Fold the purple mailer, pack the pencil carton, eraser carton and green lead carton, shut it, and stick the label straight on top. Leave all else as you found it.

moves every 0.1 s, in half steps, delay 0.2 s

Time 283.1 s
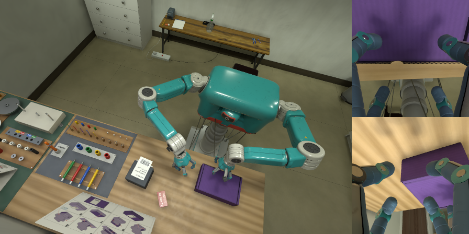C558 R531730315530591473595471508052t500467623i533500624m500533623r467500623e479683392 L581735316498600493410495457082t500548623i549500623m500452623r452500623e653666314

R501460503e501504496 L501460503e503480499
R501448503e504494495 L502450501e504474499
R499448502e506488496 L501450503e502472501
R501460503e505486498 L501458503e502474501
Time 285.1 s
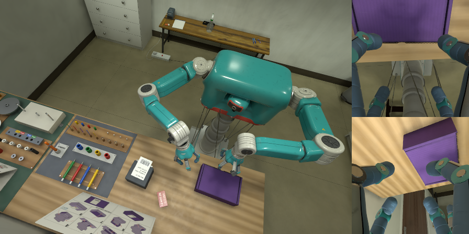C558 R531703315529591472596472509052t500467623i533500624m500533623r467500623e481674391 L581708316498600493409495458082t500548623i549500623m500452623r452500623e656648313

R451522531483464547500t500511500i494500499m500488500r512500500 L566530428504500499500t500488500i488500500m500512500r512500500
R448522533484464545500t500505500i494500499m500494500r505500500 L564528427503500497500t500488500i488500500m500512500r512500500
R449520531484466545500t500504500m500496500r505500500 L564528427503500497500t500488500i488500500m500512500r512500500
R449522531484466545500t500505498i489500497m500491496r508500497 L564530427505500498500t500497499i496500499m500504499r504500499
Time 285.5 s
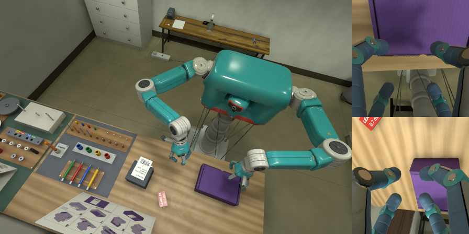C558 R520708321505594466593508535029t500479623i522500623m500521624r478500623e476672399 L595715300499600497410497457058t500535623i537500623m500464623r463500623e669653310

R451522531486466546500t500501500i498500500m500499500r502500500 L559528434t500489496i483500494m500517494r517500494
R448522533484466545500 L538516458t500499500i497500500m500503500r503500500
R448522533484466545500 L513502488500500500500t500490497i486500496m500514496r513500496
R448524533484466545500 Lt500502502i503500503m500497503r497500503
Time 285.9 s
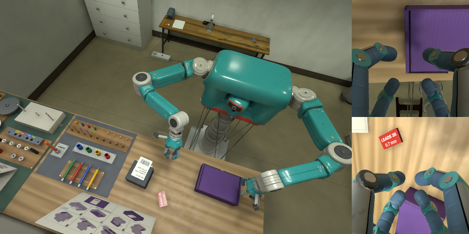C558 R508713327484587454573542554020t500482622i516500622m500516622r483500622e471671410 L607721284500600500410500457033t500524621i524500621m500477621r477500621e676657309

R449524531484466545500 Lt500495499i492500498m500508498r508500498
R451522531484466545500 Lt500504502i505500502m500494502r495500502
R451524531484466545500
R451528529484464545500 Li506500502r494500502
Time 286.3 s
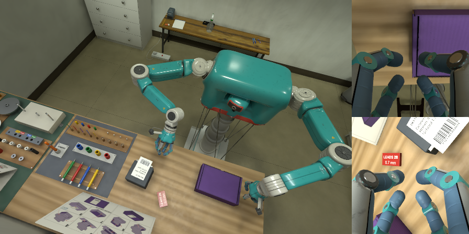C558 R496718334470573439539568563024t500481623i518500623m500519623r482500623e467670424 L608721284500600500410500457026t500521622i519500621m500481621r481500621e676657309

R457530525484466545500 Lm500497501
R465536521484466545500
R473542516482466545500
R481552510481464546500
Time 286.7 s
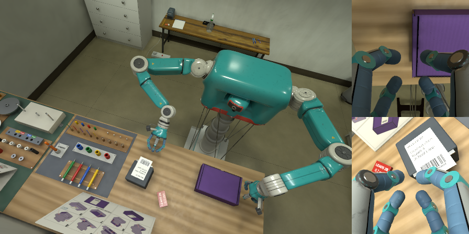C558 R486725339466555424497580559024t500481623i518500623m500519623r482500623e467671437 L608721284500600500410500457035t500524623i524500623m500476623r476500623e676657309

R492558506483464547500
R497560503484466545500
R499556502483468543500
R501536503488480528500
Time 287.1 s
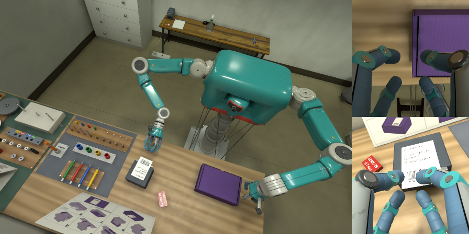C558 R483737341472535410455578544024t500481623i518500623m500519623r482500623e468681442 L608721284500600500410500457035t500524623i525500623m500475623r475500623e676657309

R501510503497492509500
R500496500499498502500
hold
hold
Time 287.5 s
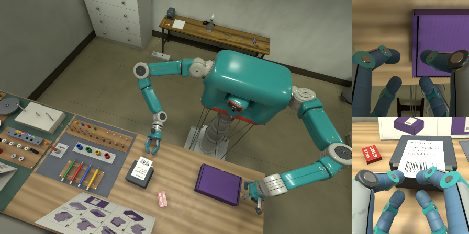C558 R483743341479526406438571533024t500481623i518500623m500519623r481500623e469686444 L608721284500600500410500457035t500524623i525500623m500475623r475500623e676657309

hold
hold
R502494501
hold
R500496500
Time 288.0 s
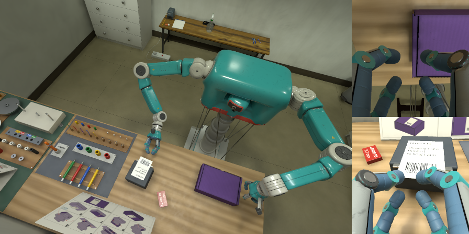C558 R483743341479525406438571533024t500481623i518500623m500519623r481500623e469686443 L608721284500600500410500457035t500524623i525500623m500475623r475500623e676657309

hold
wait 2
R489514488
R477530475
R473528469
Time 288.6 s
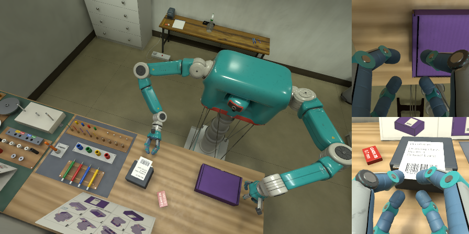C558 R483743341479525406438571533024t500481623i518500623m500519623r481500623e469687443 L608721284500600500410500457035t500524623i525500623m500475623r475500623e676657309

R478516471
R485506471
R490502475e502504477
R495498485
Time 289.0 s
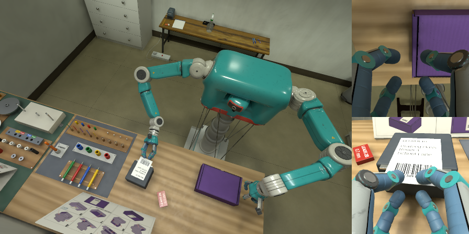C558 R478749334479525406438571533024t500481623i518500623m500519623r481500623e470692439 L608721284500600500410500457035t500524623i525500623m500475623r475500623e676657309

hold
hold
hold
R499498502
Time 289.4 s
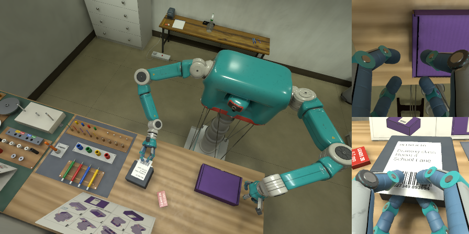C558 R476749331479525406438571533024t500481623i518500623m500519623r481500623e470692436 L608721284500600500410500457035t500524623i525500623m500475623r475500623e676657309

hold
Rt500505500i496500500m500494500r505500500
hold
Rt500505500i495500500m500494500r505500500
Rt500505500i495500500m500494499r505500500
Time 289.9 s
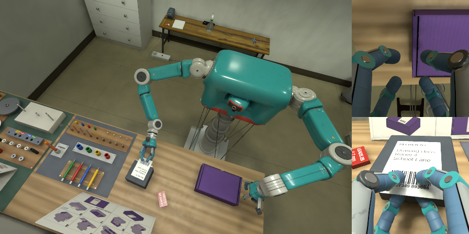C558 R476749331479525406438571533017t500485623i516500623m500515624r484500623e470692436 L608721284500600500410500457035t500524623i525500623m500475623r475500623e676657309

Rt500505500i495500500m500494499r505500500
Rt500505500i495500500m500494500r505500500
Ri497500500m500495500r506500500
Rt500499500i500500499m500495500r506500500
